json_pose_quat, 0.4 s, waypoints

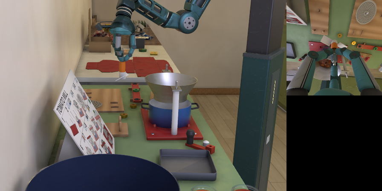R 329 375 1027, -1 0 -100, 22 -98 0, 6, tips 0 -11 152, 10 6 152, -10 6 153. Base. Camera -557 1666 1356, 50 -82 -30, -85 -53 2
{"arm": {"position": [0.329, 0.375, 1.027], "rotation": [0.001, 0.994, 0.112, -0.005], "gripper": 0.006, "thumb": [0.000, -0.011, 0.152], "index": [0.010, 0.006, 0.152], "middle": [-0.010, 0.006, 0.153]}, "base": [0.000, 0.000, 0.000]}

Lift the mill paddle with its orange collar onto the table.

{"arm": {"position": [0.409, 0.397, 0.912], "rotation": [-0.002, 0.999, 0.048, -0.002], "gripper": 0.000, "thumb": [0.000, 0.002, 0.145], "index": [-0.006, -0.003, 0.142], "middle": [0.007, -0.004, 0.142]}}
